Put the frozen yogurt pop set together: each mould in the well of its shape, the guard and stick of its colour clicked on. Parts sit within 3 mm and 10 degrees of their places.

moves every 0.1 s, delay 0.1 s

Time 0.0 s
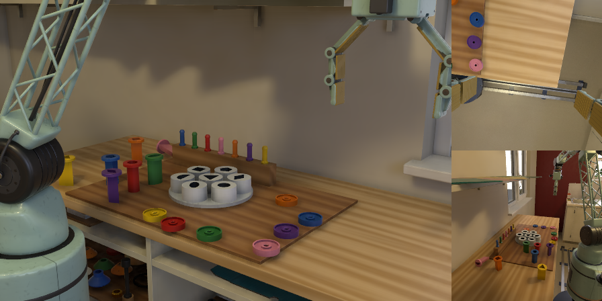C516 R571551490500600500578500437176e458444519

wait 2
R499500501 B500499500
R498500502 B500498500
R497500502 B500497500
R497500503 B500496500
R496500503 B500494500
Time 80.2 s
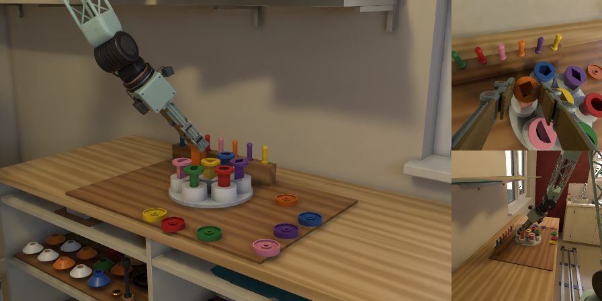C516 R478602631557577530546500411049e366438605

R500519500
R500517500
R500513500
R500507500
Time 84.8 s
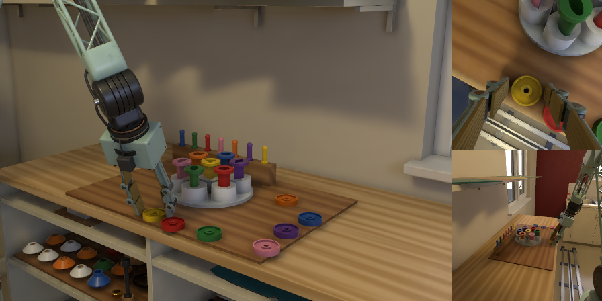C516 R455628570514591540594500467072e384452565

hold
R500500500500500500475
hold
hold
hold
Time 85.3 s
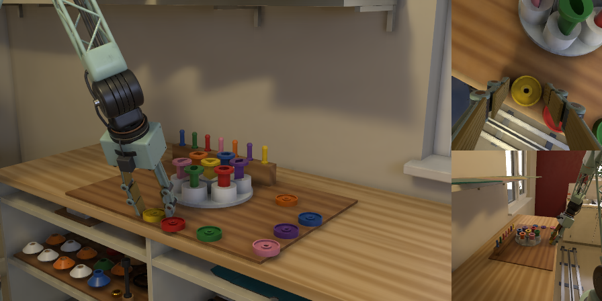C516 R455628570514591539594500467059e384453565

hold
hold
R500497500500500500490
R500491500
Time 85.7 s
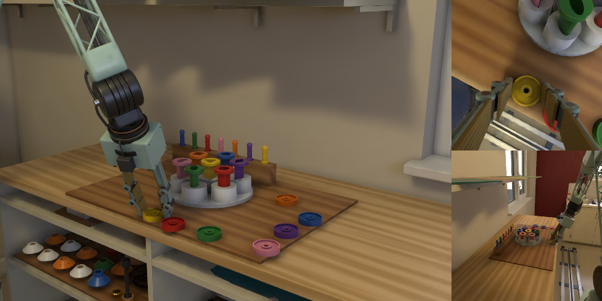C516 R455627570514591539594500467058e384452566

R501480501
R504468505500501500500
R508459511500503500500
R514457519500504501500
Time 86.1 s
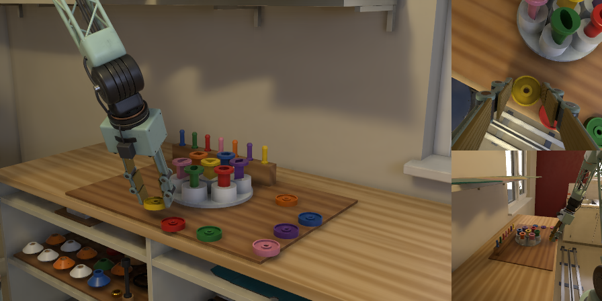C516 R456615572515591539594499465058e376447571

R521460526501504500500
R526467532501505500500
R529472535502505499500
R531478538502505499500
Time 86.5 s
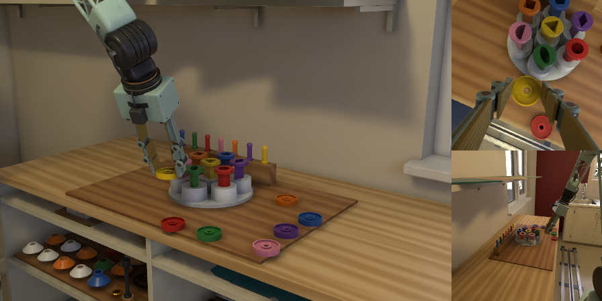C516 R466601584517592537591500458058e371442581

R532482539502505499500
R533485542502505499500
R533487542502505498500
R533490541502505498500
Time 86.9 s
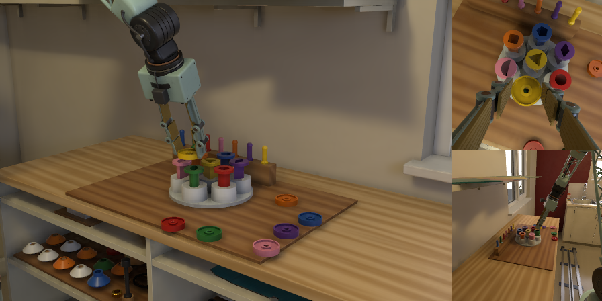C516 R479594600519592535588501452058e373442590

R529495537502504498500
R524503529502503498500
R515510519
R507514508
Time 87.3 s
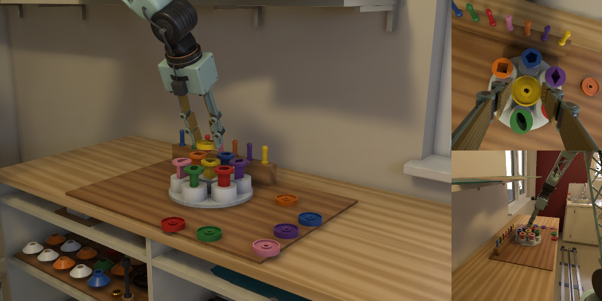C516 R488594612521591535586500448058e379444595

R502512502
hold
R500502500
hold
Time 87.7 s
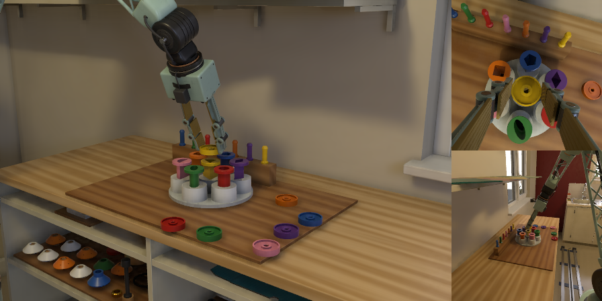C516 R489597613522590536586500448058e380445594

hold
hold
R500505500
R500510501
R500513501
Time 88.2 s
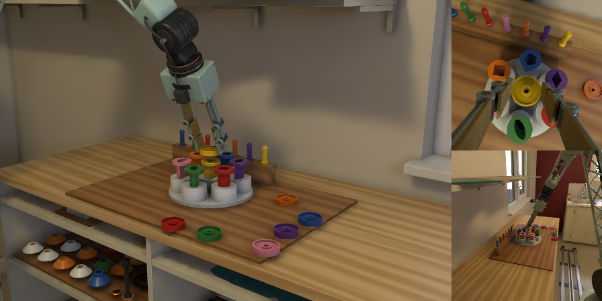C516 R489599613522591536586500448058e381446594

R500513500
R500510500
R500508500
R500506500499500500500
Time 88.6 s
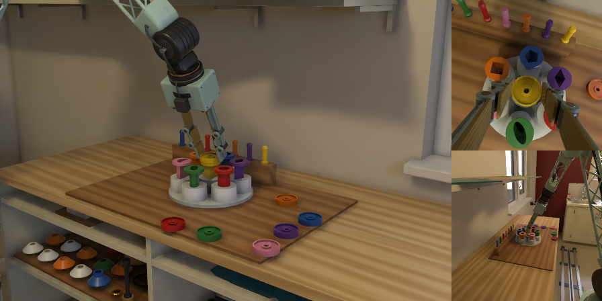C516 R489604613522590537586500448058e384447594

R500506500
R500507500
R500510500
R500512500
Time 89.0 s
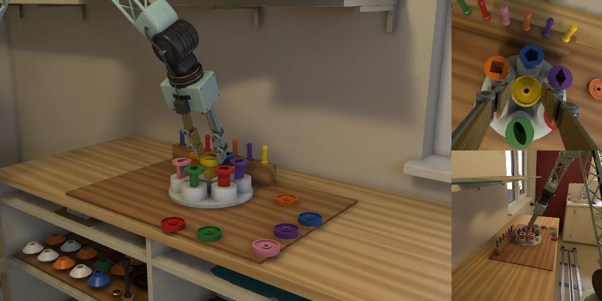C516 R489605613522590536586500448058e385448594

R500513500
hold
hold
R500506501
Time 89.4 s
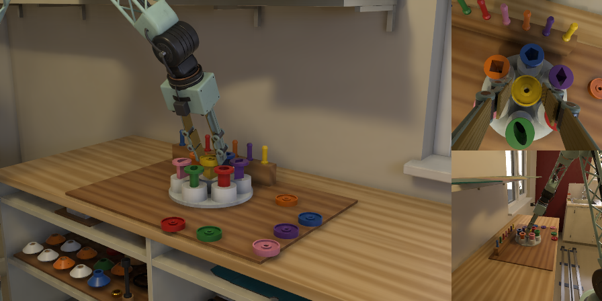C516 R489605613522590537586500448058e385448593

R500501501
R500496501
R501492501
R500492500
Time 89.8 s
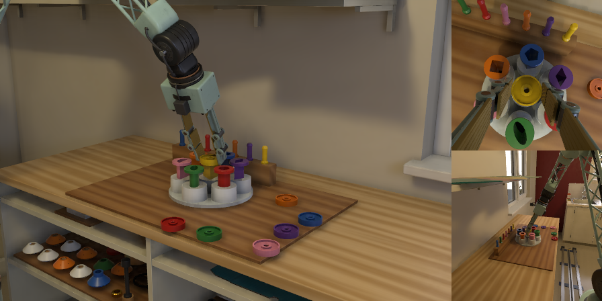C516 R489604613522591536586500448058e384447594

hold
hold
hold
R500505500
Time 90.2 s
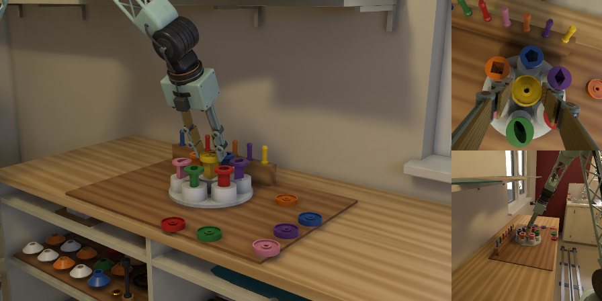C516 R489603613522591536586500448058e383447594

R500509500500500500510
R501508500500500500507
R500502500
hold
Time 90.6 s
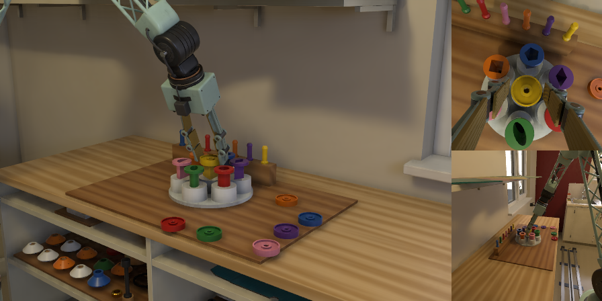C516 R489605613522591536586500448065e385448594

hold
R500494500
R500487499500500500507
R502479493
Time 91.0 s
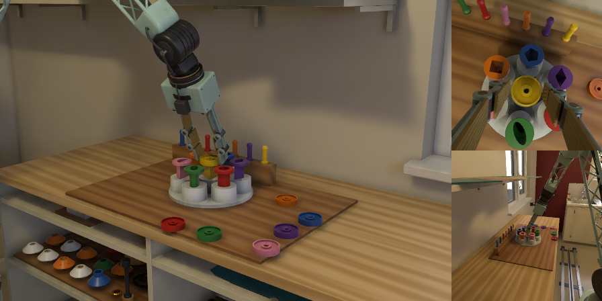C516 R489603613522591536586500448065e383447594

R506477484500501500500
R511481471500503501500
R514489459500504501500
R517499452499504501500
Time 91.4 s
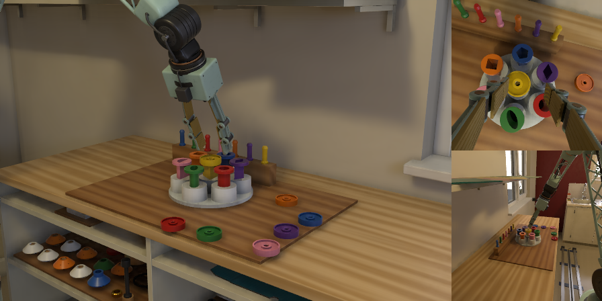C516 R493595602522591535584500446072e382446590

R517505450499505501500
R518509451498506501500
R517511450498506500500
R517512451498506500500
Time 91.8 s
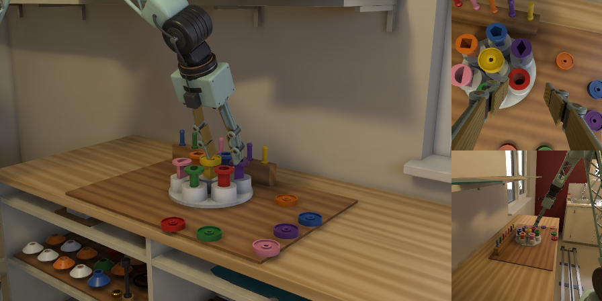C516 R500598582523592532580501440072e388451581

R517512451498506500500
R517513451498506500500
R517513451497506500500
R517513451497506500500
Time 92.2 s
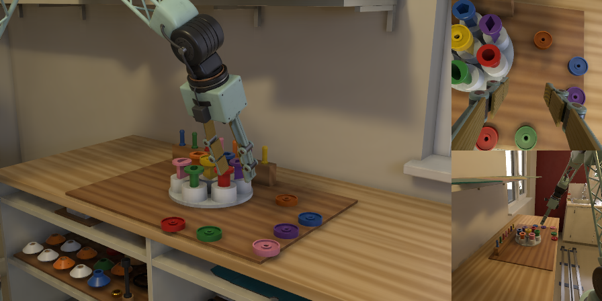C516 R507603562524592530575501434072e395458571

R517513452497506500500
R517514451498506500500
R517514452498506500500
R517516452498506500500
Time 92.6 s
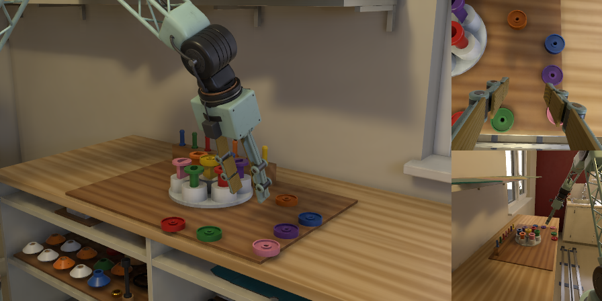C516 R514608542525593526570502429072e402466561

R517518454497506500500
R515521459
R512522466498503499500
R507520479
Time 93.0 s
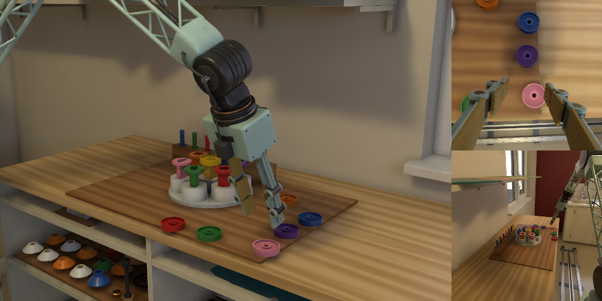C516 R520616525525594524566502425072e409476551

R503516492
R501509500
hold
hold
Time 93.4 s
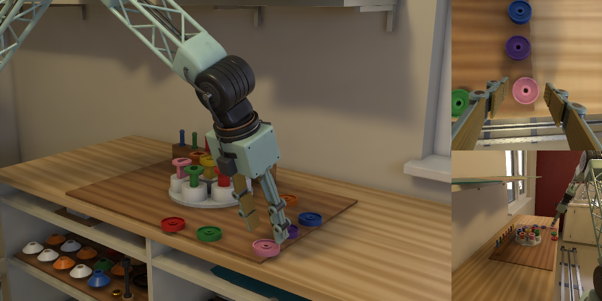C516 R521620523526594523565501424072e410478550

hold
R500507500
R500513500499500500500
R501516500
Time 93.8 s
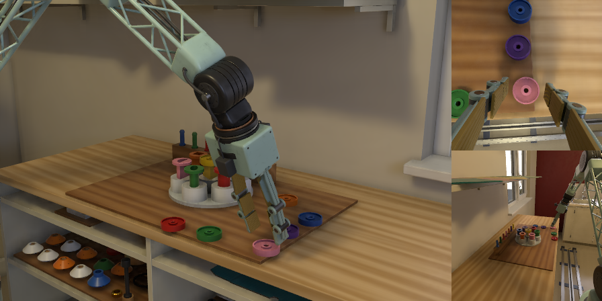C516 R521623523526594522565500424072e411478550

R500514500
R500510500
R500508500
hold
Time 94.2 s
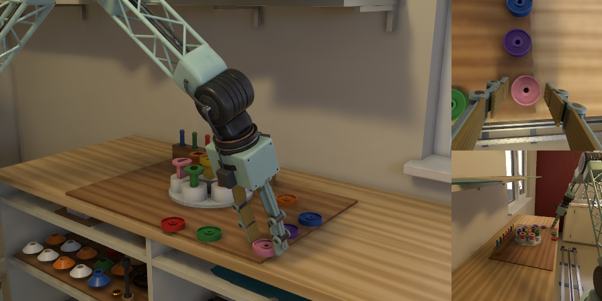C516 R521627523526594522565500424072e413480549

hold
hold
R500500500500500500475
hold
hold
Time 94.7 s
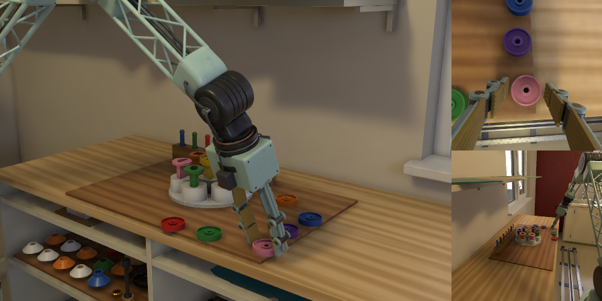C516 R521628523526594522565499424062e413480549

hold
hold
hold
R500497500500500500490
R499491501
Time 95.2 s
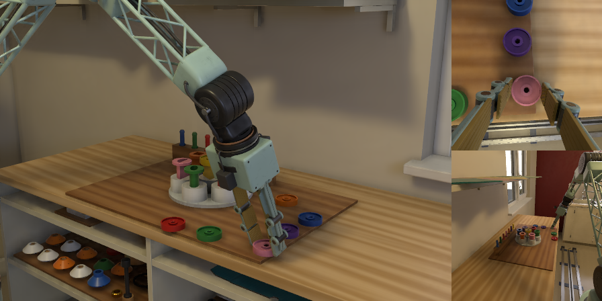C516 R521628523526594522565499424058e413480549

R496483506
R491477516
R485475527500500501500
R480476536
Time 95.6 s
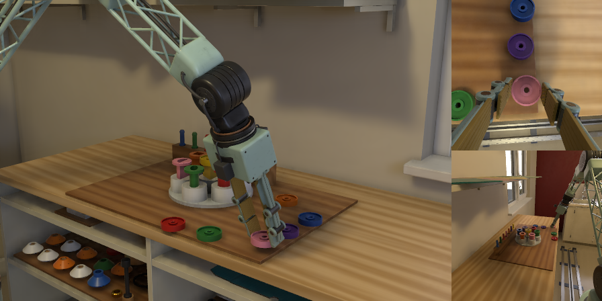C516 R518620527527594522565499424058e407473554

R477479541
R476481543
R476483545
R476484545
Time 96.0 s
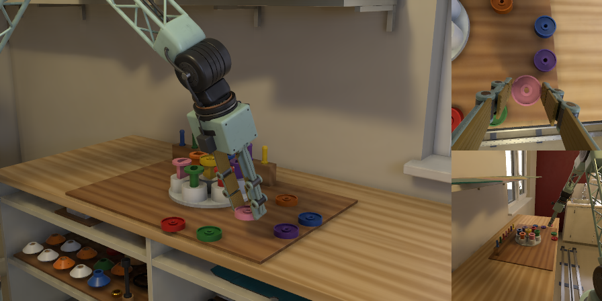C516 R509612544527594521565498424058e398461565

R476485545
R476486545
R476486545
R475485544
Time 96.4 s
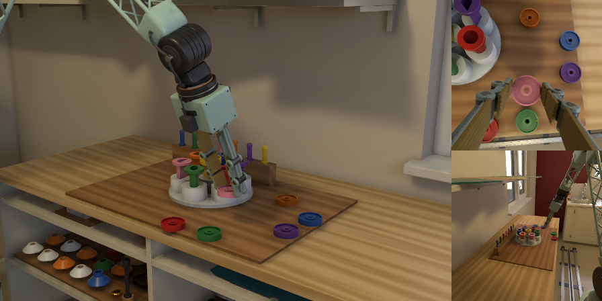C516 R499606562527594521565498424058e388452576

R475485544
R476485545
R476486545
R475486545
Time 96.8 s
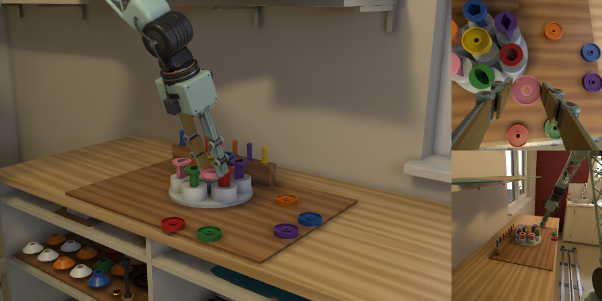C516 R489600580527594521565498424058e376444587

R475486545
R476487545502499501500
R476489545
R476492545
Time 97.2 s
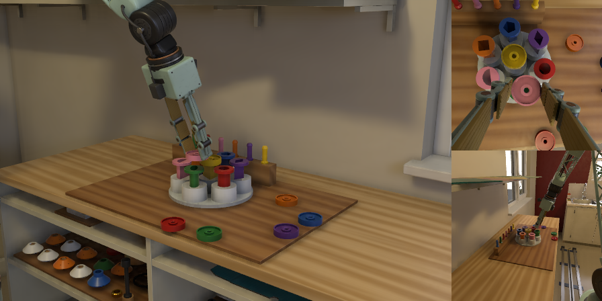C516 R478594598527594521565498424058e365438596

R479497540
R483504530
R490509518
R496513508
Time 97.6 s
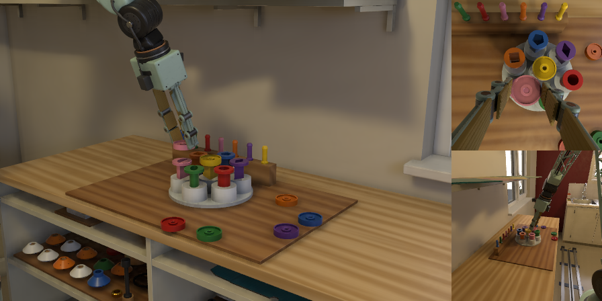C516 R470594613527594521565499424058e359436601

R500511502
hold
R500501499
hold
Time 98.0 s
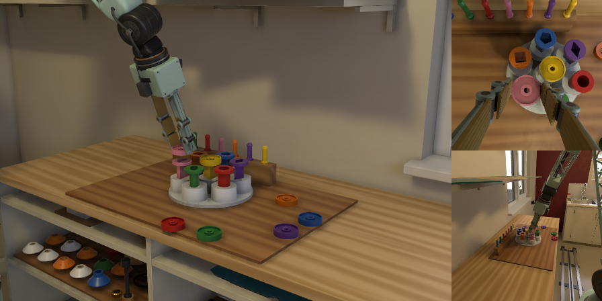C516 R469598614526594523566500424058e362437600

hold
R499505501
R499509501
R500513501499500499500
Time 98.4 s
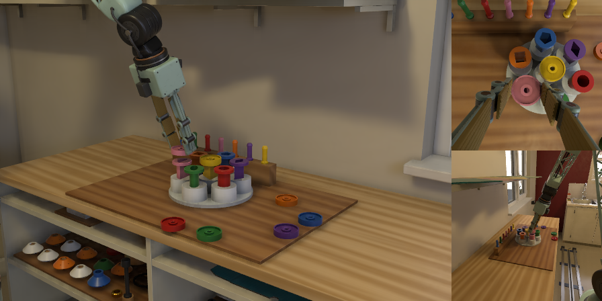C516 R469599614526594523566500424058e363437601

R500512500
R500510500
R500507500
R500506500
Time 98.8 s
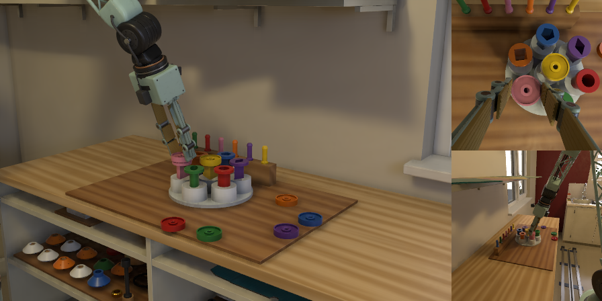C516 R469603614526594522565499424058e366438601

R500507500
R500507500
R500510500
R500512500
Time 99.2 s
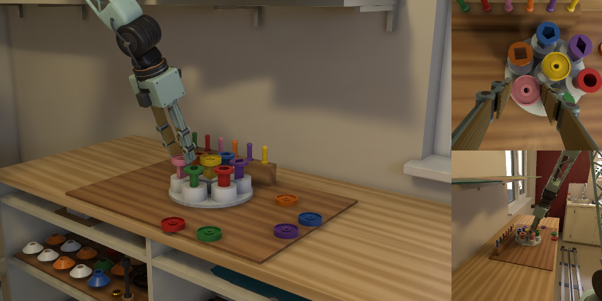C516 R469605614527594522566499424058e367439600

R500513500500500501500
hold
R500511501
R500506501
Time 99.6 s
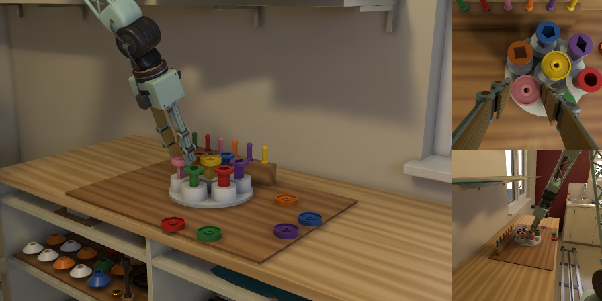C516 R469605614527594523565500424058e367439600

R500501501
R500496501
R500492500
R500492500
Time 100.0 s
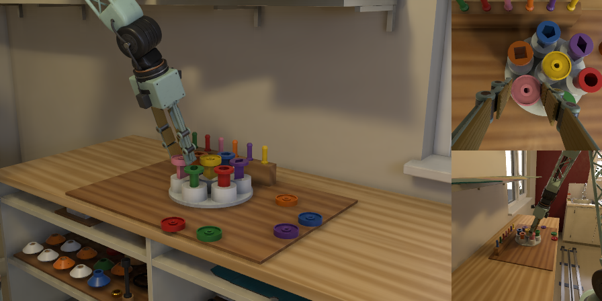C516 R469604614526594522565499424058e366439601

hold
hold
hold
R500505500
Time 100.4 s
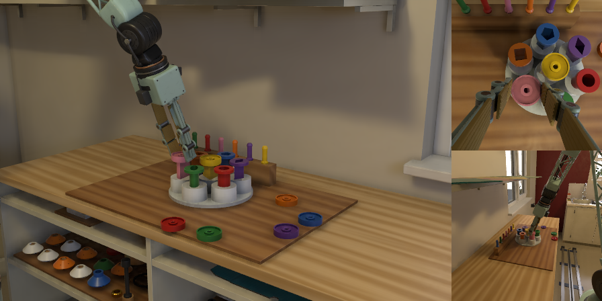C516 R469603614526594522565499424058e365438601

R500509500500500500510
R500508500500500500507
hold
hold
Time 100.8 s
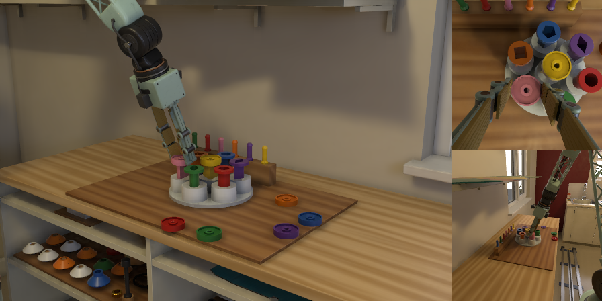C516 R469605614526594522565499424065e367439600

R500499500
R500493500
R501487499500500500507
R507479496
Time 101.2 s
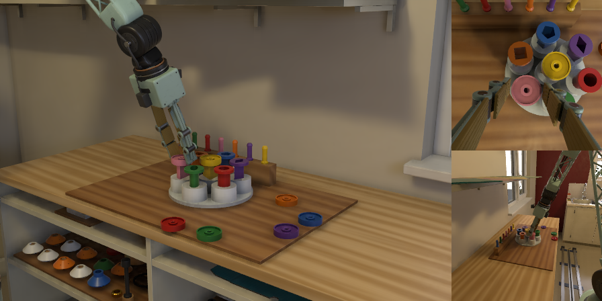C516 R469603614526594522565499424065e365438601

R515475490501499499500
R528479482
R538488474502498498500
R545498471503497497500
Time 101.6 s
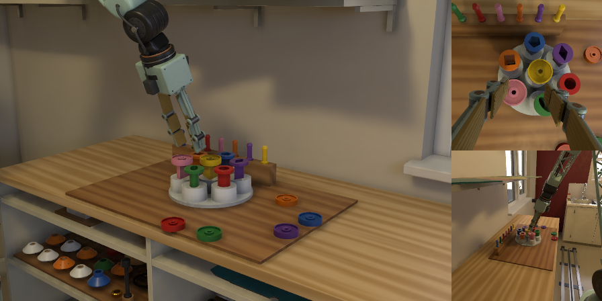C516 R479594608527593523567499425072e367439598

R546502469504497496500
R545506470504498496500
R545509470503498495500
R545510470503498495500
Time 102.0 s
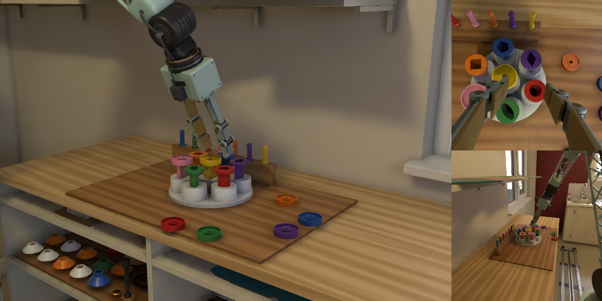C516 R498596595529591530570501429072e382447589

R544509470503498495500
R545509469503498495500
R545510470503498494500
R545510471503498494500
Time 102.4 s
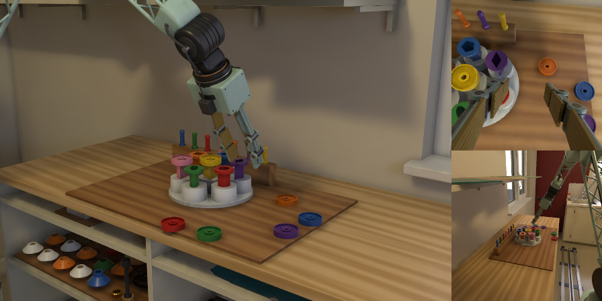C516 R516600583531588535573501432072e397457579

R545511471503498495500
R545512470503498495500
R545514470504498495500
R543517471504498494500
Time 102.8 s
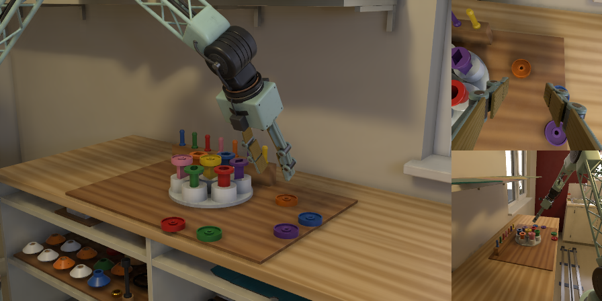C516 R534604571532586540576502435072e411471569

R541521473503498494500
R535527477502499495500
R528531483502500496500
R517528491
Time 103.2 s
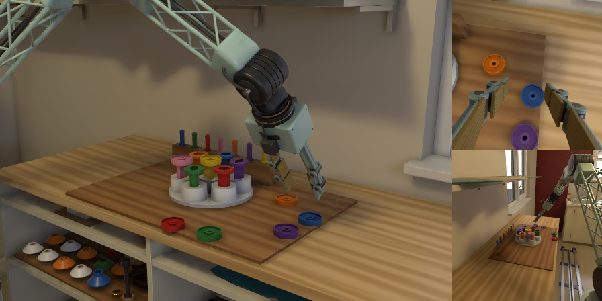C516 R548615562534583545578502438072e424486560

R507520496
R501509499
hold
hold
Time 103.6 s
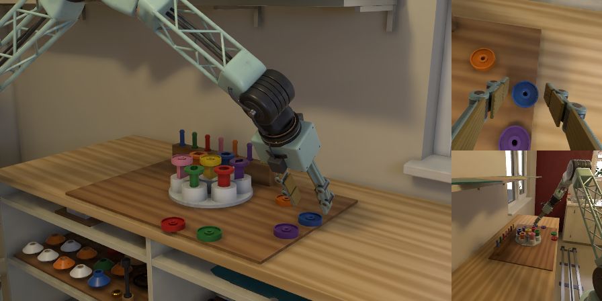C516 R550620561536582545578501437072e426489559

hold
R499507501500501500500
R499513501
R499516501
